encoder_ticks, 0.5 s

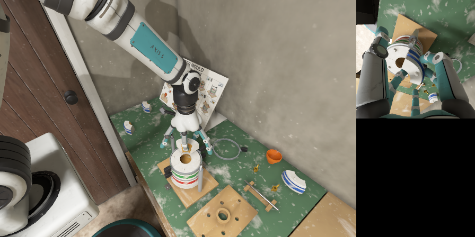R joints 8 23 117 -5 42 35, 506 -81 155, -5 -6 -100, 78 -63 0, 126, tips 0 -95 146, 27 -9 146, 17 24 147, -53 72 147, -21 -7 150. Torso joints 733. Base. Camera 207 -376 645, 50 56 -66, 71 -70 -6
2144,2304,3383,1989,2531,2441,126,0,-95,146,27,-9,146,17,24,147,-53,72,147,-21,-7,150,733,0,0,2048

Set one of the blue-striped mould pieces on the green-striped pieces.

2145,2319,3387,1987,2513,2443,111,0,-94,145,20,-7,144,13,19,145,-53,72,147,-11,-4,147,733,0,0,2048
